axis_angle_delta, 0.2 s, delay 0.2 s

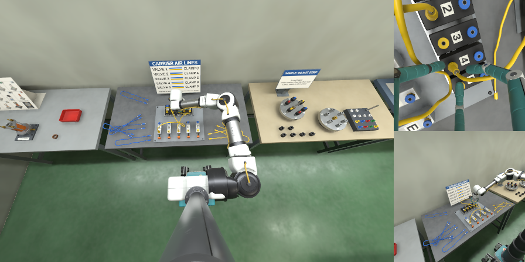R 648 88 110, 24 -9 -97, 63 -74 23, 36, tips 0 -34 200, 17 10 199, -17 10 199. Base. Head -2 69. Camera 34 -5 1141, 36 -1 -93, -4 -100 0

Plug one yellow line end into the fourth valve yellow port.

position: 0.0 0.0 0.0; gripper: 4.5; thumb: 0.0 -1.3 0.0; index: 0.0 0.0 0.0; middle: 0.0 0.0 0.0
